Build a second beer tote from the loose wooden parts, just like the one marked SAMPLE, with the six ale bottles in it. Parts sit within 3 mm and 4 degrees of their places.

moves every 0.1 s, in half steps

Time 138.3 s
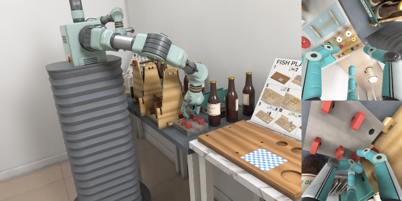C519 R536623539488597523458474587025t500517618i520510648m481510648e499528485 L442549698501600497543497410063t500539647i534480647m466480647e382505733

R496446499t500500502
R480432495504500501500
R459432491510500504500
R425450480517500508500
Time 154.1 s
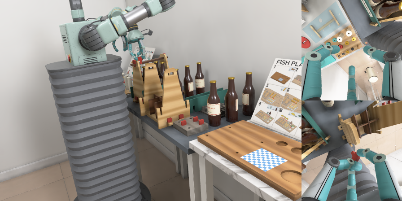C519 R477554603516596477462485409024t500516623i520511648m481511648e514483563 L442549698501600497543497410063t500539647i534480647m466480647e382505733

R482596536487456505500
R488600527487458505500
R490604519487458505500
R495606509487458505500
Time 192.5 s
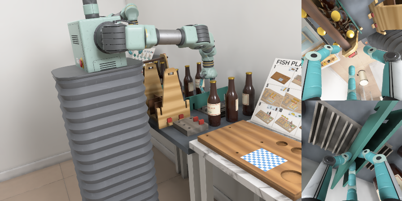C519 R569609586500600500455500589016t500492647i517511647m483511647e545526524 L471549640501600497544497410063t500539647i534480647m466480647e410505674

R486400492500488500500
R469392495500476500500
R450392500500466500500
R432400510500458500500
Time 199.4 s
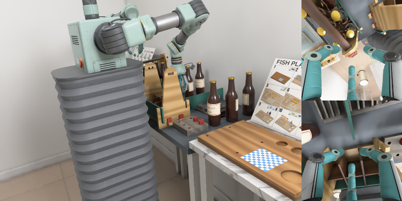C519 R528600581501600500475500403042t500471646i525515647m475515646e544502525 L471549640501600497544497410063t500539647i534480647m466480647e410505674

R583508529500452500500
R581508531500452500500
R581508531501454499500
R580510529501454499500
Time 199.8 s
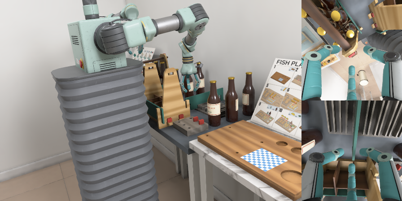C519 R544602587500600500504500400042t500471646i525515647m475515646e544507527 L471549640501600497544497410063t500539647i534480647m466480647e410505674

R580510529500454500500
R577510529500454500500
R573510528501456501500
R557508521503462500500
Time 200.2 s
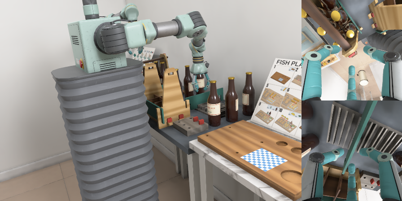C519 R557604592500600500529500404042t500471646i525515647m475515646e541514532 L471549640501600497544497410063t500539647i534480647m466480647e410505674

R541504515501472499500
R521500507501484499500
hold
R500498497
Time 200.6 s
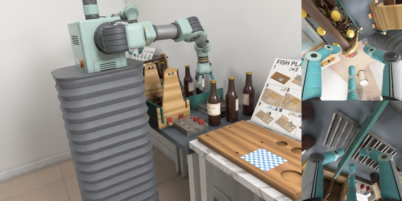C519 R564606596500600500544500410042t500471646i525515647m475515646e540518535 L471549640501600497544497410063t500539647i534480647m466480647e410505674

hold
hold
R500518494
R498536493
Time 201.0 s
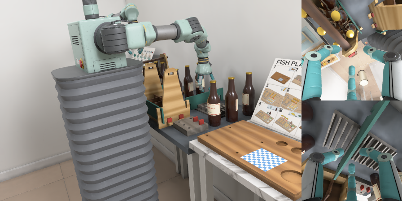C519 R564608595500600500544500410042t500471646i525515647m475515646e539519535 L471549640501600497544497410063t500539647i534480647m466480647e410505674

R497546494500498500500
R497538497
R497522497
R497508497
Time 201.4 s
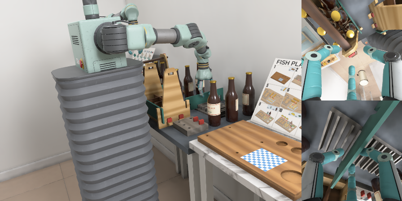C519 R564614596500600500545500411042t500471646i525515647m475515646e538525536 L471549640501600497544497410063t500539647i534480647m466480647e410505674

hold
hold
hold
R498498496t500505502i496497501m504498501
Rt500507501
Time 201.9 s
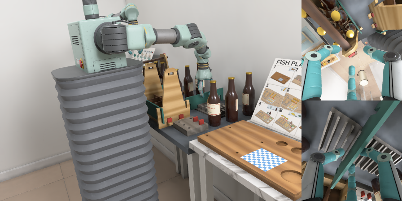C519 R564615596500600500545500411038t500473648i524514647m476514647e538525536 L471549640501600497544497410063t500539647i534480647m466480647e410505674

Rt500507501i495497501m504498501
Rt500510498i494496499m505497500
Rt500510498i495497499m505497499
Rt500511497
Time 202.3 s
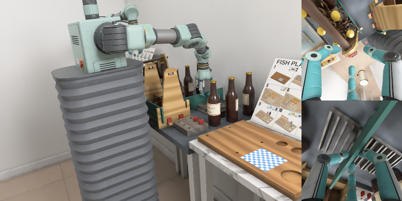C519 R564615596500600500545500411022t500485646i518510647m482511647e538525536 L471549640501600497544497410063t500539647i534480647m466480647e410505674

Rt500510497
Rt500510497i497499499
Rt500509498i497498499m502499500
Ri497496498m502497500
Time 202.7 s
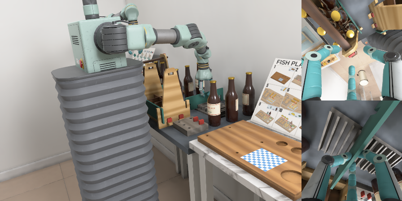C519 R564615596500600500545500411017t500491645i517512647m483512647e538525536 L471549640501600497544497410063t500539647i534480647m466480647e410505674

Rt500508498i497493498m503494500
Rt500510497i497491498m504492499
Ri497489497m504490498
R498492496i496489496m503489496
R498472496
R497446494
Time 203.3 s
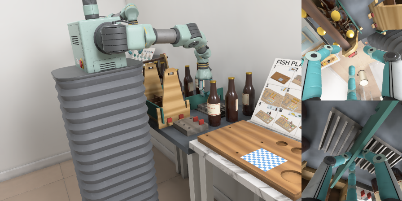C519 R564613596500600500545500411015t500491648i516510647m484510648e538524536 L471549640501600497545497410063t500539647i534480647m466480647e410505674

R494424492500492500500
R491418486500482500500
R485422481500470500500
R482428475500462500500
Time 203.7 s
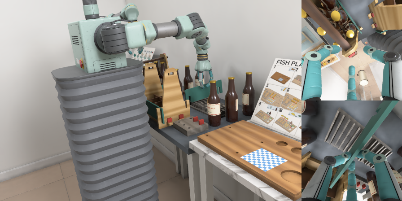C519 R563602595500600500551500414015t500491648i516510646m484510647e541513532 L471549640501600497544497410063t500539647i534480647m466480647e410505674

R477434472500456500500
R475438471500456500500
R471444469500456500500
R467448468499456501500
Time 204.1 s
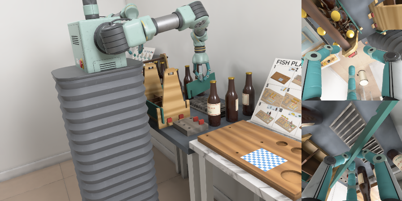C519 R559589590500600501574500433015t500491648i516510646m484510647e544502525 L471549640501600497544497410063t500539647i534480647m466480647e410505674

R464452465499454501500
R458458466500454500500
R455464466500454500500e502462477
R450472466500456500500e500464480
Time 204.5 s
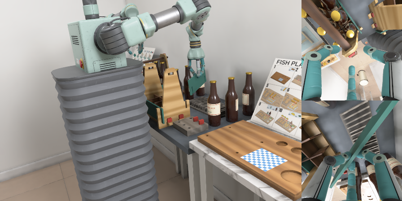C519 R552582584500600500590500457015t500491648i516510646m484510647e545494519 L471549640501600497544497410063t500539647i534480647m466480647e410505674

R447476469499456501500
R444484471499456501500
R442486477500456500500
R439488483500454500500
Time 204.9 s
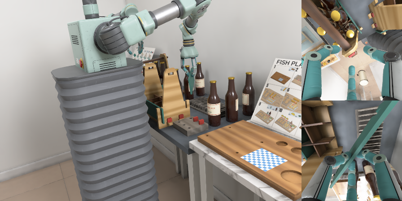C519 R542579579500600500599500484015t500491648i516510646m484510647e544488516 L471549640501600497545497410063t500539647i534480647m466480647e410505674

R436490489500454500500
R435494493499454501500
R436498497499456501500
R438502501500456500500
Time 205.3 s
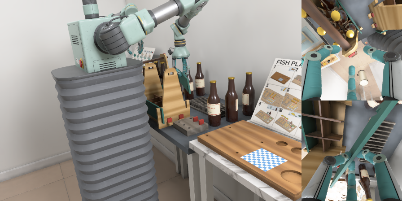C519 R530578578500600500599500513015t500491648i516510646m484510647e543486517 L471549640501600497544497410063t500539647i534480647m466480647e410505674

R441510507500456500500
R445520508501456501500
R456534505500466503500
R470542502500476500500
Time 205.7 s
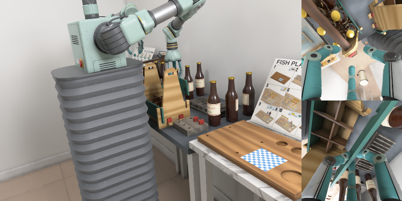C519 R521582580500600500592500539015t500491648i516510646m484510647e541488522 L471549640501600497544497410063t500539647i534480647m466480647e410505674

R484532499500486500500
hold
hold
hold
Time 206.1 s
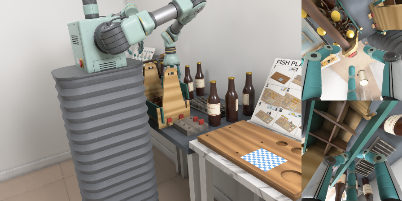C519 R519586581500600500590500544015t500491648i516510646m484510647e541490525 L471549640501600497544497410063t500539647i534480647m466480647e410505674

R500500497497500509500
R501502499493500516500
R503510500493500516500
R501518499495500511500
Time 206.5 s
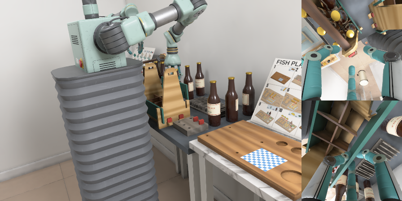C519 R519587581493600497589508544015t500491648i516510646m484510647e542493524 L471549640501600497544497410063t500539647i534480647m466480647e410505674

R498534496
R496546496
R496560496
R496566496
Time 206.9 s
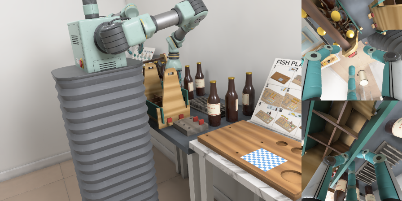C519 R519595581490599495589511544015t500491648i516510646m484510647e543500526 L471549640501600497544497410063t500539647i534480647m466480647e410505674

R498568496
R498564496
R498550496
R497532497
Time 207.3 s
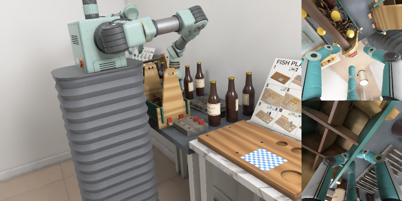C519 R519606580490599495589511544015t500491648i516510646m484510647e543509528 L471549640501600497545497410063t500539647i534480647m466480647e410505674

R497514497
hold
hold
hold
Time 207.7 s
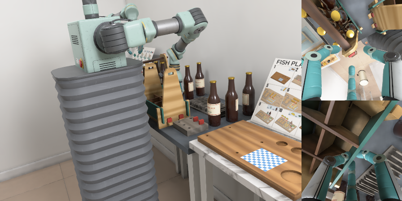C519 R518609580490599495589511544015t500491648i516510646m484510647e543510529 L471549640501600497544497410063t500539647i534480647m466480647e410505674

hold
R500500497t500506497i501500500m500500499
Rt500501500i500500501m500500501
Rt500498500i501501500m499501500
Rt500497500i503500500m497500500
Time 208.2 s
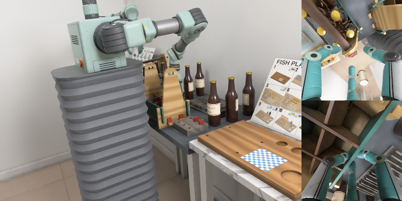C519 R519610580490599495589511544018t500489648i516511647m483511647e543510529 L471549640501600497544497410063t500539647i534480647m466480647e410505674

Rt500496499i504501499m496501499
Rt500489499i508503500m493503500
Rt500480499i514507500m487507500
Rt500482499
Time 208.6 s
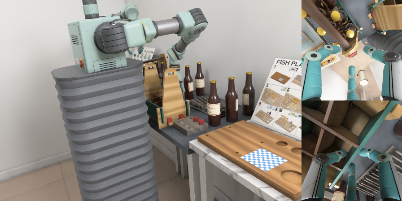C519 R519610580490599495589511544035t500478647i524514646m476514647e543510529 L471549640501600497544497410063t500539647i534480647m466480647e410505674

Rt500489499i507503500m494503500
Ri500499500m500499500
Ri497498500
Rm502499500
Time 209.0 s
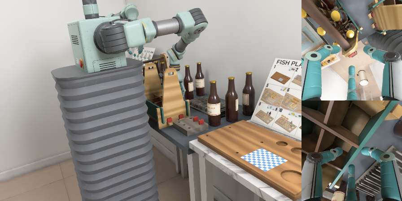C519 R519610580490599495589511544049t500467646i529516646m472516647e543510529 L471549640501600497544497410063t500539647i534480647m466480647e410505674

R500494497t500501500
R503490500
R507472498
R511448494500504500500
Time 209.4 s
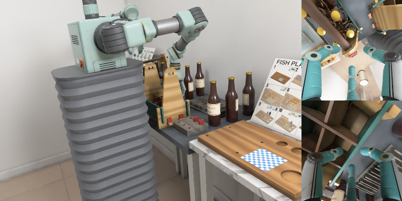C519 R520607581490599495589511544048t500468646i528516646m472516647e543509528 L471549640501600497544497410063t500539647i534480647m466480647e410505674

R522426480500512497500
R537420458498526496500
R551422438500536494500
R561428425500540494500
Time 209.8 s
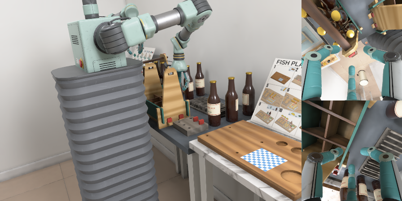C519 R527593573492600497595508529047t500468646i528516646m472516647e546499519 L471549640501600497545497410063t500539647i534480647m466480647e410505674

R565434418500540494500e515444412
R566438417497542494500
R566440417498542496500
R566442417500542494500
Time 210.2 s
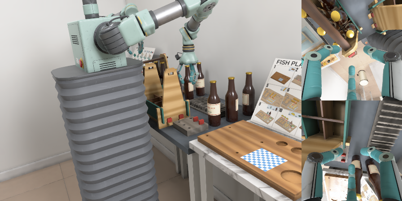C519 R539582559495600498600505503047t500468646i528516646m472516647e548488501 L471549640501600497544497410063t500539647i534480647m466480647e410505674

R570444415500542494500
R570446412500540494500
R572454411500540494500e495486404
R570464412500540494500e498508404
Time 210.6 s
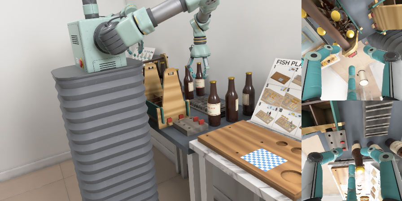C519 R552573543498600499597502477047t500468646i528516646m472516647e547483482 L471549640501600497544497410063t500539647i534480647m466480647e410505674

R566478419501538496500e498518418
R555490434500532497500e500526434
R537496455500522497500e501524459
R516498477
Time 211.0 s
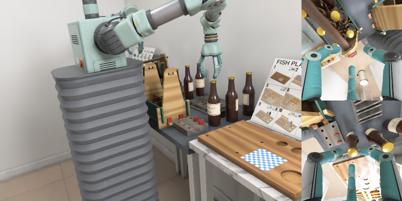C519 R562571532500600500591500459047t500468646i528516646m472516647e547487469 L471549640501600497545497410063t500539647i534480647m466480647e410505674

hold
hold
hold
hold
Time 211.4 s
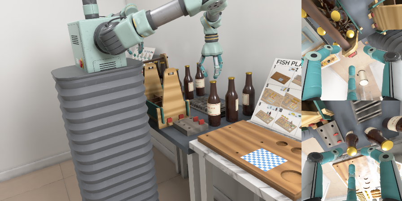C519 R562571532500600500591500459047t500468646i528516646m472516647e547487468 L471549640501600497544497410063t500539647i534480647m466480647e410505674

hold
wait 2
R500498500
hold
hold
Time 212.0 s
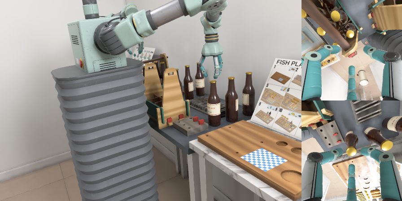C519 R562571532500600500591500459047t500468646i528516646m472516647e547487468 L471549640501600497544497410063t500539647i534480647m466480647e410505674

hold
R497516497
R497532497
R497542497
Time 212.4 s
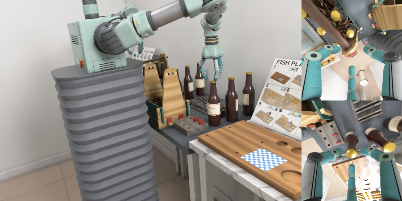C519 R562575532500600500591500459047t500468646i528516646m472516647e548489468 L471549640501600497544497410063t500539647i534480647m466480647e410505674

R497540497
R497534497
R497528497
R497516497
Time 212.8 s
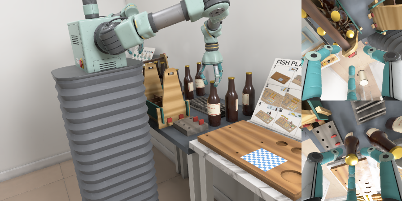C519 R562581532500600500591500459047t500468646i528516646m472516647e549493469 L471549640501600497544497410063t500539647i534480647m466480647e410505674

hold
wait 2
Rt500505500i496498500m505497500
hold
Ri496498500m505497500
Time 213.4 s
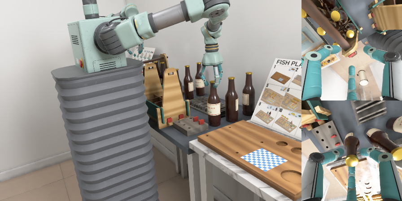C519 R562582532500600500591500459041t500472646i525514646m475514647e549493469 L471549640501600497544497410063t500539647i534480647m466480647e410505674

Rt500505500i496498500m505497500
Ri496498500m505497500
Rt500504500i496498500m505497500
Rt500505500i496498500m505497500
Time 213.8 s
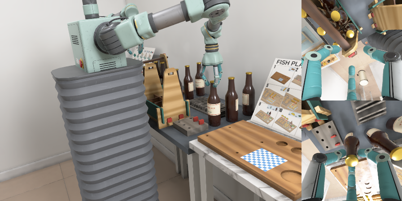C519 R562582532500600500591500459031t500476646i521512646m480511647e549493469 L471549640501600497545497410063t500539647i534480647m466480647e410505674

Ri496498500m505497499
Rt500505500i496498500m501500499
Rt500499500i496497500
Rt500506497i493495496m510494495
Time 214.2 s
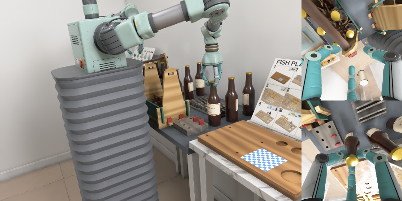C519 R562582532500600500591500459026t500479647i517510647m481511647e549493469 L471549640501600497544497410063t500539647i534480647m466480647e410505674

Rt500517492i480488488m524486487
Rt500523488i475485482m529483481
R499498499i475486483m527484482
Rt500521489
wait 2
R497470500
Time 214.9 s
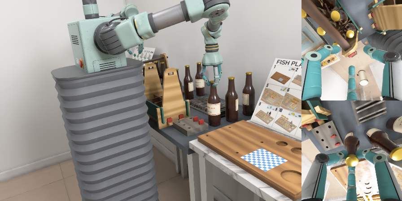C519 R562582532500600500591500459022t500481646i517509646m484509646e549494469 L471549640501600497544497410063t500539647i534480647m466480647e410505674

R495442509
R485418533t500522488i474485482m528483481
R470410560t500525486i470484479m531482478
R459416586t500527483i468482475m534480474
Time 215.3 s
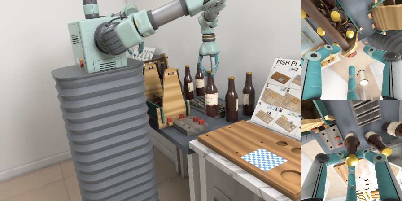C519 R559569539500600500591500459021t500481646i516510646m484509646e548487472 L471548640501600498545497410063t500539647i534480647m466480647e410505674

R454426597t500529482i466481473m535479472
R446440600
R440444597t500528483
R431450592
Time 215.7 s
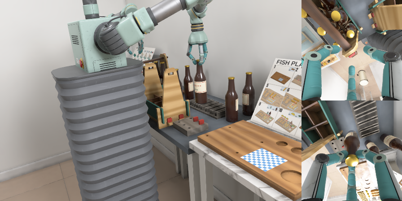C519 R551560556500600499591499459021t500482646i516510646m484509646e546480488 L471549641501600497545497410063t500539647i534480647m466480647e410505674

R424452585
R413456577e476472583
R404456569e472470578
R394462556e470472571
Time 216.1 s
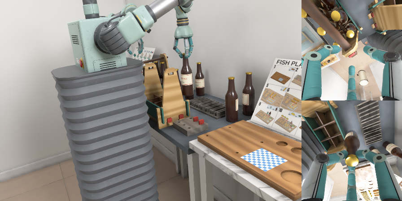C519 R534551573500600500591499459021t500482646i516510646m484509646e542475503 L471549640501600497544497410063t500539647i534480647m466480647e410505674

R386468543e470476563
R382472531e469478559
R380474524e467480557
R379478520e464480557
